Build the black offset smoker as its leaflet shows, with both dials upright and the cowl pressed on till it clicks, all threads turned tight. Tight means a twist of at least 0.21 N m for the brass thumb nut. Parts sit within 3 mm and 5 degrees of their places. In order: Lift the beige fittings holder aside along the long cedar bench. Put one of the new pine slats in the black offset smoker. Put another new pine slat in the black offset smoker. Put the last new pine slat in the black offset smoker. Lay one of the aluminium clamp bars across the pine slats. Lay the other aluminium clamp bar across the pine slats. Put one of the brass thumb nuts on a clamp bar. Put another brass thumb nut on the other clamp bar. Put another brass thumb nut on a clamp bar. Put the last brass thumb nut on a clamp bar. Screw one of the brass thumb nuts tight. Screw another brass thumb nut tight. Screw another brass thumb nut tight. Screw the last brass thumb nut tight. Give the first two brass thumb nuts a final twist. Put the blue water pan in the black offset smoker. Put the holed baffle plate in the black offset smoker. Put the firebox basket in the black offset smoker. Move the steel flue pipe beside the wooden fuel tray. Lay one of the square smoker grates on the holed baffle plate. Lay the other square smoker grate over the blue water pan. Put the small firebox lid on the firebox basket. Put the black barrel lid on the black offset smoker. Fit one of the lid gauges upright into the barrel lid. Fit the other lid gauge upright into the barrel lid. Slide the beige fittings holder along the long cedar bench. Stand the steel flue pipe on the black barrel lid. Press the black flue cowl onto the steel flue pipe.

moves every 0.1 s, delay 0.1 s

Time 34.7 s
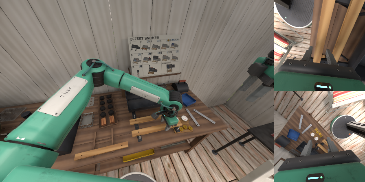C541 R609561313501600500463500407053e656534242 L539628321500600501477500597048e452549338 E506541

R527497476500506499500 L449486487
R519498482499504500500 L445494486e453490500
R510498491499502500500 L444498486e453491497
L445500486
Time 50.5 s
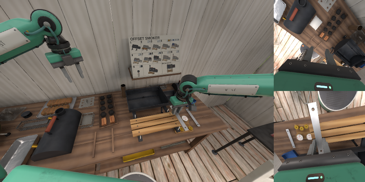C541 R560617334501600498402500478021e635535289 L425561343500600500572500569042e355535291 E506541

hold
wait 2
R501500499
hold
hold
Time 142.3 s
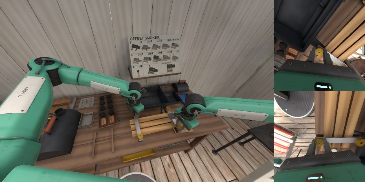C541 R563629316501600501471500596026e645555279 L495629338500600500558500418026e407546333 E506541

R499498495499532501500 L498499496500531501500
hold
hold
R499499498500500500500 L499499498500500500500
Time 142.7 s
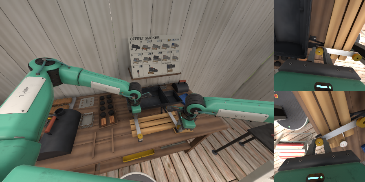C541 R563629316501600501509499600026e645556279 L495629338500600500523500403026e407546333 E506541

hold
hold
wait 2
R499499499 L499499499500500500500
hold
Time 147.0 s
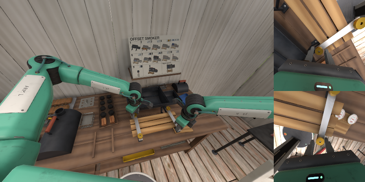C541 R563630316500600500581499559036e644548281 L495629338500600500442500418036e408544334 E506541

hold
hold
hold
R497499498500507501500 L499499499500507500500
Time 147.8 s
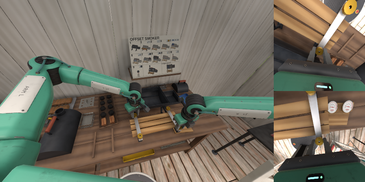C541 R563630316501600501599499516028e644548281 L495630338500600500411500454026e408545334 E506541

R498499498500557501500e499503501 L499499499501557500500
R498499498500557501500 L500499499501557500500
R499499498500557501500e499502501 L500499499501556500500
R499499498500557501500 L500499499501556500500
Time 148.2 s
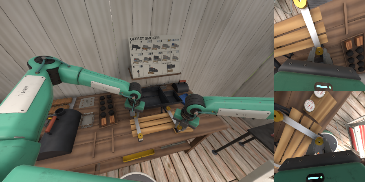C541 R563630316501600501578500437028e644550281 L495630338500600501406500535026e408544334 E506541

R500499498500557501500 L501499499500556499500
R500499497500557501500e501503499 L501499499500557499500e500501500
R500499497500558501500 L501499499501557499500
R501499496500558500500 L501499498500556499500
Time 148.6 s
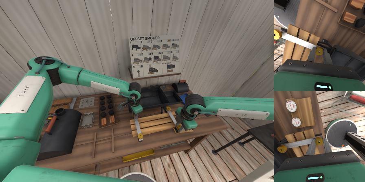C541 R563630316501600501506501400028e645551280 L495630338500600500464500593026e408545334 E506541

R501499496500557500500e499503501 L502499498500556499500
R500499495499557500500e500502501 L502499498500557499500
R499499495499557501500e499503502 L502499497500557499500e500500500
R499499495499557501500e499503501 L502499497500556499500
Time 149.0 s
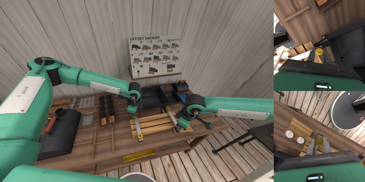C541 R563629316502600501430502429027e645552280 L495629338500600500544500590026e407545333 E506541

R499499495499557501500e499503501 L502499497500556499500
R499499495499557501500e500506500 L501499496500557499500
R499499495499557501500e500505500 L501499496500557499500
R498499495500557501500e499504501 L501499496500557499500
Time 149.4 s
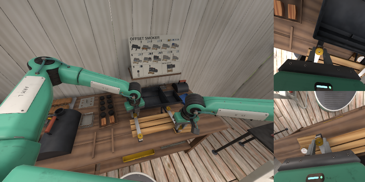C541 R563630316502600501400502504026e645554280 L495629338500600500596500527026e407545333 E506541

R498499495500557501500e500504500 L501499496500556499500
R498499495499557501500e502506499 L500498496500556499500
R498499495499557502500e500506499 L500498496500557500500
R498499495500557501500e500504500 L500498496500557500500
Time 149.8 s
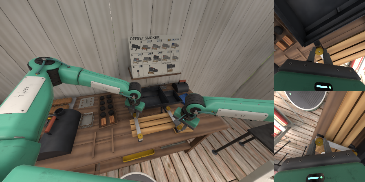C541 R563630316502600501436501577026e645555279 L495630338500600500585500447026e407546333 E506541

R498499495500557501500e501504499 L499498496500556500500
R498499495499550501500e501505499 L499498496500549500500
R498499495499529501500e500503500 L499498497500529500500
R498499495499510501500
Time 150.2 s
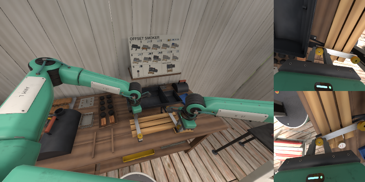C541 R563629316501600501506499600026e645556279 L495629338500600500526500403026e407546333 E506541

hold
hold
R499499498500500500500
hold
hold
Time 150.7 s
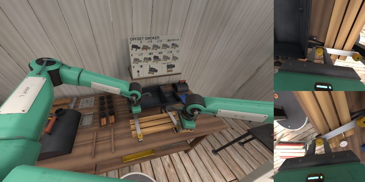C541 R563630316501600501509499600026e645557279 L495630338500600500523500403026e407546334 E506541

hold
R499499499
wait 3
R499499499500500500510 L498498497500500500510
R499499497
R498499496
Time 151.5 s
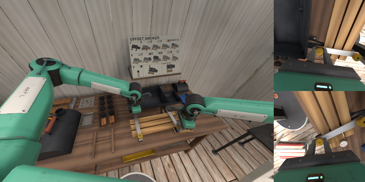C541 R563630316501600501509499600036e645557279 L495630338500600500522500403027e407546334 E506541

R498499496 L499500499
R499499498499499500500 L500500500500498500500
R499499500499483500500 L500500499500482500500
R499499500500462500500 L499499499500462500500
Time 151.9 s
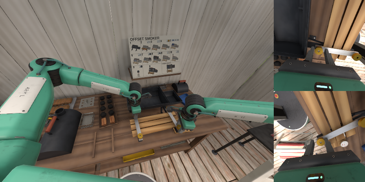C541 R563630316501600500506500600036e645557280 L495630338500600500526500404036e407547334 E506541

R499499499501450500500e498496502 L499499499500450500500
R499499498501447500500 L499499499500447500500
R500499499500447500500 L499499499500447500500e501498500
R500499499500447499500 L499500499500447500500
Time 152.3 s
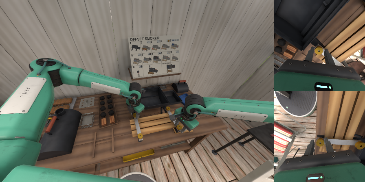C541 R563630316501600500446500584036e645556280 L495630338500600500578500438036e407547334 E506541

R499499500500447499500e498495504 L500499499500447500500
R499499499500447500500 L499499499500447500500
R499499499500448500500 L499499499500447500500
R499499499501448500500e499497501 L499500499500447500500e501500500
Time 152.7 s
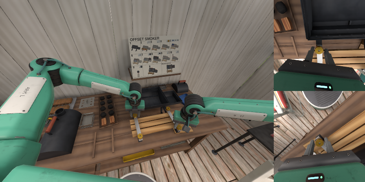C541 R563630316501600500402501521036e645555280 L495630338500600500599500511036e407547334 E506541

R499499499501447500500 L499499499501448500500
R500499499500447500500 L499499499501448500500
R500499499500447499500e500496501 L500499499500447500500
R499499499500447499500 L499499499500447500500e501498500
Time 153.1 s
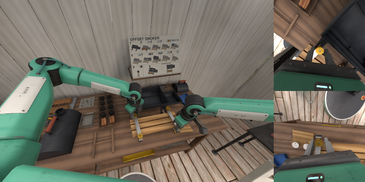C541 R563630316501600501416501446036e645554280 L495630338500600501563500578036e407546334 E506541

R499499499500447500500 L499499500500447500500
R499499499500449500500 L499499499500449500500
R499499499500465500500e498497502 L500499499500465500500
R499499499500485500500 L499499499501485500500
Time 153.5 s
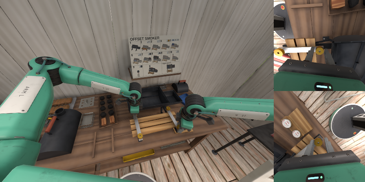C541 R563630316501600501485501401037e644552281 L495630338500600500483500599036e407545334 E506541

hold
R499499499500500500464 L499500499500500500464
hold
hold
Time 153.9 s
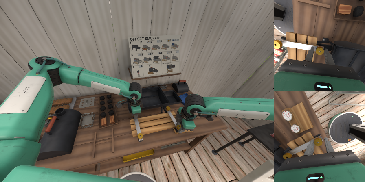C541 R563630316501600502491502400030e645551281 L495630338500600500477499597029e408545334 E506541

hold
R498499496500502500500 L500499498500502500500
R499499496500518500500 L500499498500518500500
R499499496500537500500 L500499498500538499500e501500500
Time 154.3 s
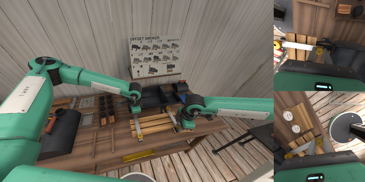C541 R563630316501600501481502402028e645552280 L495630338499600500487500599026e408545334 E506541

R499499496500548500500 L500499498500549499500
R499499496500552501500e500503500 L500499498500552500500
R499499495500552501500e498502501 L500499498500553500500
R499499495499552500500e499501502 L500499497500553500500
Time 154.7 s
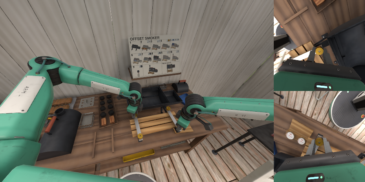C541 R563630316501600502427502432028e645553280 L495630338500600501549500587026e408545334 E506541

R498499495499552500500 L500499497500552500500
R498499497499552501500 L500499497499552500500
R498499497500552501500 L500499497499552500500e502502501
R498499497500552501500 L500499497499552500500
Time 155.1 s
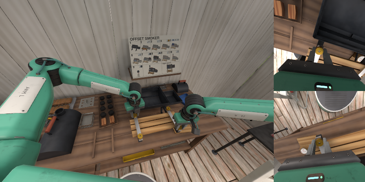C541 R563630316502600501400502501026e645554280 L495630338500600501596500528026e407546334 E506541

R499499497500552501500e500503501 L500499497499552500500e501502500
R499499497500552501500 L500499497499552500500
R499499497500552501500 L500499497499552500500
R499499497500550501500e499503499 L500499497499551500500e502502501
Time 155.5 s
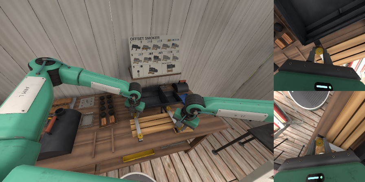C541 R563630316501600500428501570026e645555280 L495630338500600501588500453026e407546334 E506541

R500499497500535501500 L500499497499535500500
R500499496500515500500 L500499497499515500500
hold
hold
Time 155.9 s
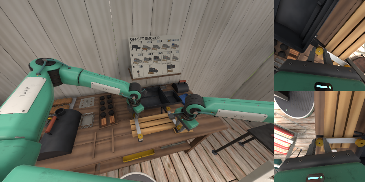C541 R563630316501600501462500592026e645557279 L495630338500600500561500421026e407546334 E506541

R500499498500500500500
hold
hold
hold
R500499499
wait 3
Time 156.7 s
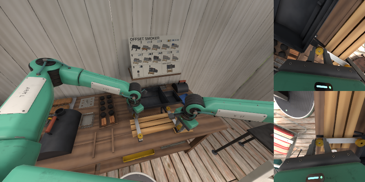C541 R563630316501600501462500592026e645557280 L495630338500600500561500421026e407547334 E506541

hold
R500499499500500500510 L500499497500499500510
hold
hold
hold
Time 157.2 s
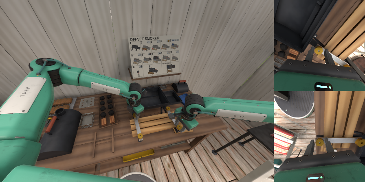C541 R563630316501600501462500592036e645557280 L495630338500600501562500421036e407547334 E506541

R499495500500496500500 L499495499499496500500
R498486500500487500500 L500486496499487500500
R498482503500474500500 L501482492500473500500
R497486508500459500500 L502486487501458500500
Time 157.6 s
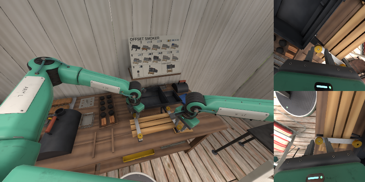C541 R563627317501600500449500586036e645556280 L495627337500600500572500431036e407545334 E506541

R496492512500449500500e492493510 L502492485500449500500e504494500
R496494514500445500500e492493511 L502494485500445500500e504492500
R496495514501445500500e493496510 L502495485500444500500e505493500
R495496514501445500500e493498509 L503496484500444500500e505495501
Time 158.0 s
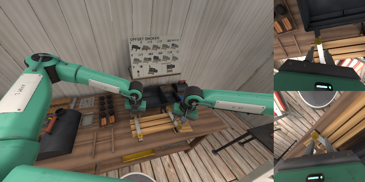C541 R561623322501600500404501529036e643553283 L497623331500600500600500499036e408542334 E506541

R496496514501445500500e493498510 L503497483500445500500e505497501
R496496514501445500500e493498509 L503497484500445500500e505496501
R495496514501445500500e493499509 L503497484500444499500e507494500
R496497514500444500500e493499509 L503497483500444500500e506495501
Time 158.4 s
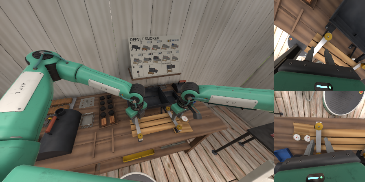C541 R560622329501600500413501450036e641551286 L498622324500600500569500572036e410539334 E506541

R496497514500444500500e493499509 L502497483500444500500e507497501
R496497514501445500500e493500509 L502497484500444500500e506497501
R495497514501445500500e493500509 L502497484500445500500e506497501
R495497514501445500500e492500509 L503497483500445500500e509495501
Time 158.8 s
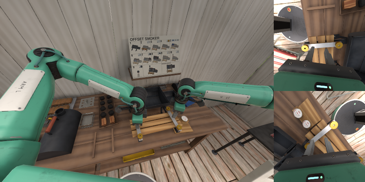C541 R558621335501600500478500403036e638551290 L500621318500600500493500600036e413537334 E506541

R496497514500445500500e492501509 L503498483500444500500e509495501
R496497514500445500500e492501509 L503498483500444500500e509495501
R496498514501444500500e492501509 L503498484500444500500e511495500
R496497514501444500500e491501509 L503497484500445500500
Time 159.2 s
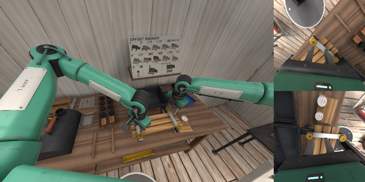C541 R557620343500600500564500424036e634551294 L502620310500600500416500554036e419534334 E506541

R496497514501445500500e491500509 L502497484500445500500
R495497514501445501500 L502497483500444500500
R496498511500455500500 L502498486500454500500
R498499505500476500500 L501499493500476500500
